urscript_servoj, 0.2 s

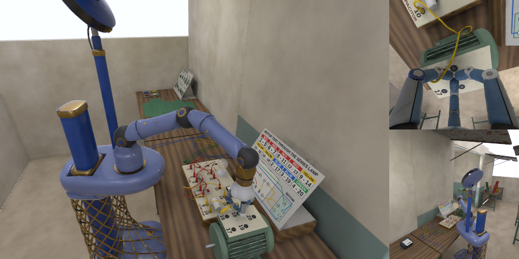R joints 5 62 -57 59 48 80 -21, 580 -298 221, -1 0 -100, 85 -52 -1, 5, tips 0 -11 133, 9 5 133, -9 6 133. Torso joints 584. Base. Camera 422 -904 909, -3 88 -48, 100 3 1
servoj([0.0958, 1.0834, -0.9923, 1.0305, 0.8447, 1.4012, -0.3662])
rq_move(246)
set_thumb([0.000, -0.011, 0.133])
set_index([0.009, 0.005, 0.133])
set_middle([-0.009, 0.006, 0.133])
set_torso([0.584])
set_base([0.000, 0.000, 0.0000])

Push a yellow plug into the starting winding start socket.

rq_move(245)
